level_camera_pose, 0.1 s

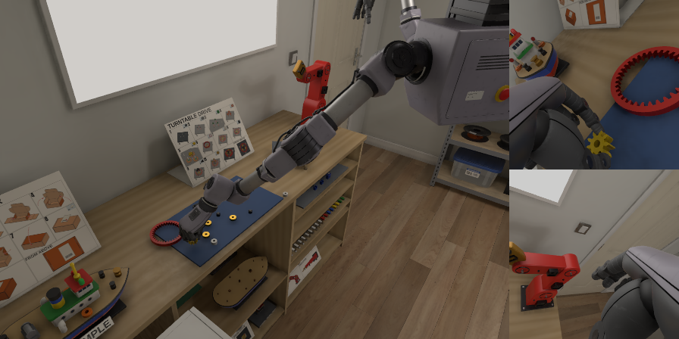R 462 247 1570, 0 100 0, -18 0 98, 96, tips 15 -12 123, 26 105 124, 5 106 125, -16 106 122, -40 102 103. L -214 846 859, -1 100 0, 87 1 50, 10, tips 15 -29 124, 22 -63 125, 5 -44 63, -12 -42 57, -27 -39 52. Base. Camera 891, 0 54 84, 100 0 0
R615562642500600500482500598096t500500500i500500500m500500500r500500500l500500500 L446712465499600500587501550010t500500500i500500500m500500500r500500500l500500500 B500500500

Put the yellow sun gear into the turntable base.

L450705470500600500590500544000t503486496i499514495m500499499l500499499
